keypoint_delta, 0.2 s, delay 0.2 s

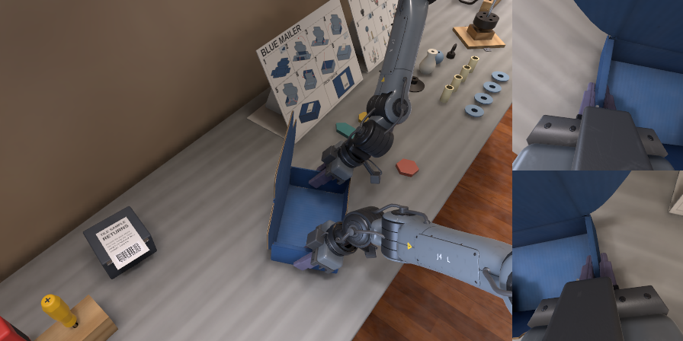R 154 793 661, -52 84 13, 24 0 97, 13. L 101 812 433, -51 85 11, 22 1 97, 13. Base. Camera 1625, -1 75 66, 100 1 0

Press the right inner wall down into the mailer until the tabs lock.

R500512496501500508498500496 L506509499494498495496497504 B500500500
